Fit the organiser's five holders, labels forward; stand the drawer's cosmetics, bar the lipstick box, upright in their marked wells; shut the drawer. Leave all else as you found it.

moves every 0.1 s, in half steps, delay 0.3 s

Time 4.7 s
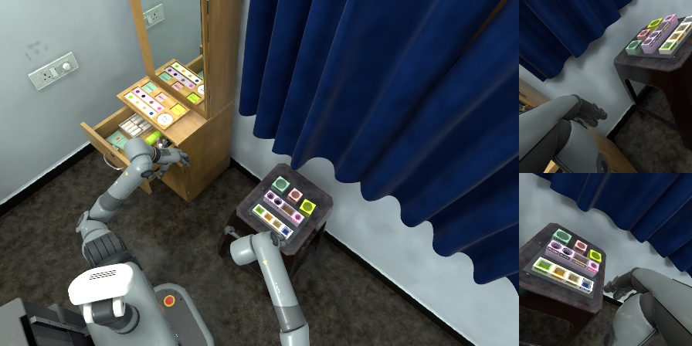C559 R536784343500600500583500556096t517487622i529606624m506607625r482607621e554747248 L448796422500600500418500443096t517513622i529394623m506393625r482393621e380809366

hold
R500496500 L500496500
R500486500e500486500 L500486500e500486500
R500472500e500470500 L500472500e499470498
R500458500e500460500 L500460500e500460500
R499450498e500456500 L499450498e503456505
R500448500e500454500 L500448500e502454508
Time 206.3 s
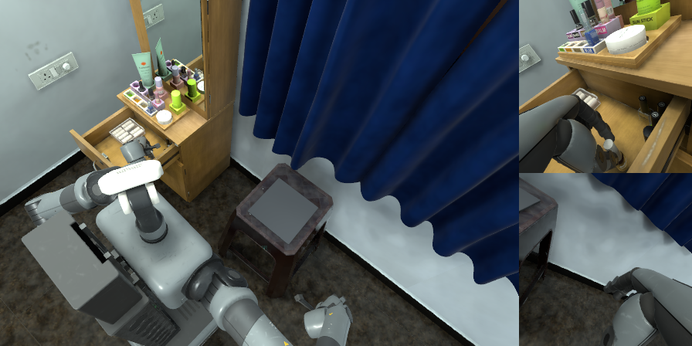C559 R593809299500600500585500553096t517487622i529606623m506607625r482607621e543689244 L414825459523597507542497409002t517467624i525440625m506457575r487460566e359765361

Lt501489497i499509497m500500497r500500497
Lm500500497r500500497
L498496501t502491498m500500497r500500497
L496484506m500500497r500500497
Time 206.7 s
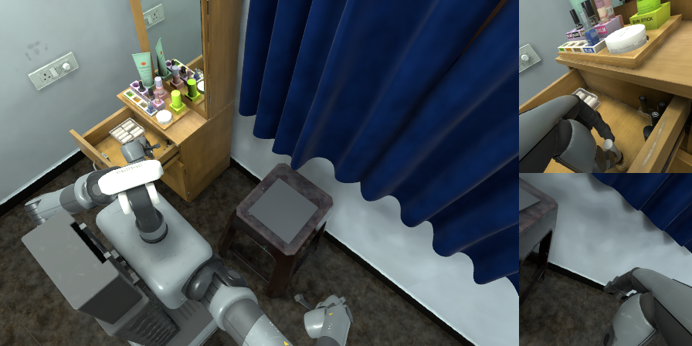C559 R593809299500600500585500553096t517487622i529606623m506607625r482607621e543689244 L414825458523597507542497409001t516466623i525440625m506457572r487460564e359765361

L492468515
L481448529m500500497r500500497
L472434543
L467428554e483468537
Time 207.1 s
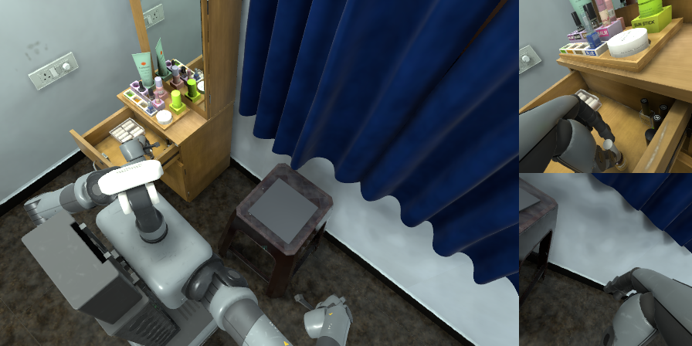C559 R593809299500600500585500553096t517487622i529606623m506607625r482607621e543689244 L413821460523597507542497409000t516465624i525441625m506457569r487460560e358764362

L463426561m500500497r500499499e485468541
L459426562e488472539
L460428564503500501500e491474540
L461430566t503491498m500499499r500499499e495476545
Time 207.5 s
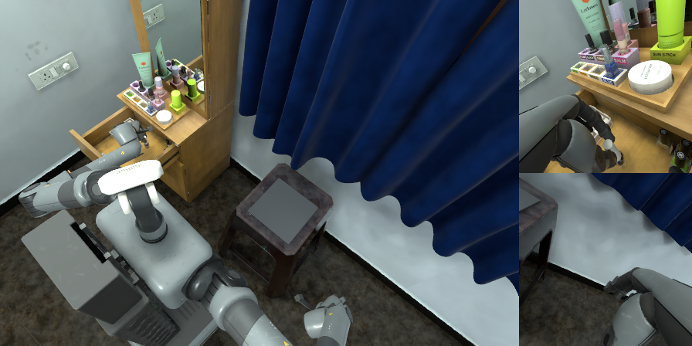C559 R593809299500600500585500553096t517487622i529606623m506607625r482607621e543689244 L407808470523597507542497410000t516465624i525441625m506456566r487460558e355759367

L461432570e500480549
L465434573502500499500e502476555
L466438577e504474558
L471442581503498501500e509472564
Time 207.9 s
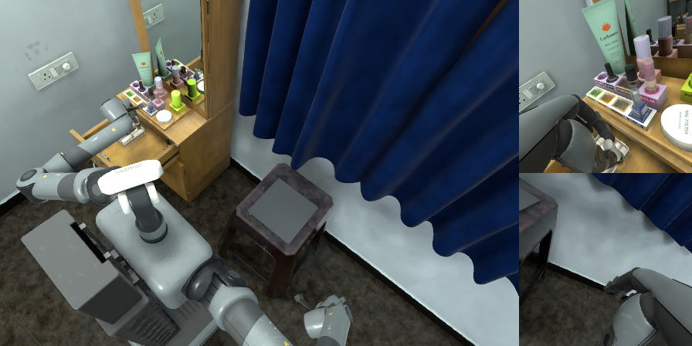C559 R593809299500600500585500553096t517487622i529606623m506607625r482607621e544689244 L398793484523597508542498409001t516465624i525441625m506456564r487458557e353753376

L475446586504498500500e516472568
L484454590e522468572
L491464596
L502478595503500501500
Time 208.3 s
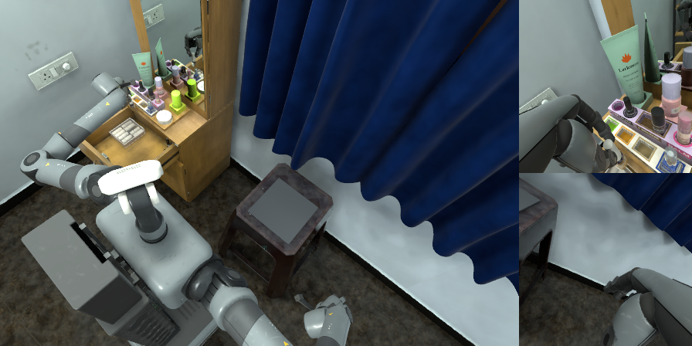C559 R593809299500600500585500553096t517487622i529606623m506607625r482607621e543689244 L391779501523597509543498410001t516465624i525440625m506456563r487458557e354748389

L509494587
L509510564
L510520539
L507516519502500499500
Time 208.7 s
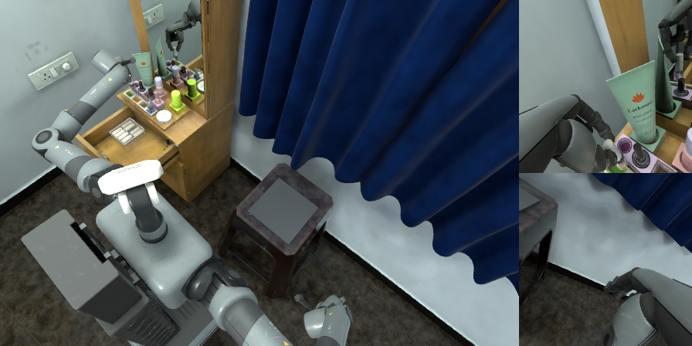C559 R593809299500600500585500553096t517487622i529606623m506607625r482607621e543689243 L390773522523597510543499410001t516465624i525440625m506455563r487458557e361740406

L503506505
Lt504491497i499510497r500499500
hold
hold
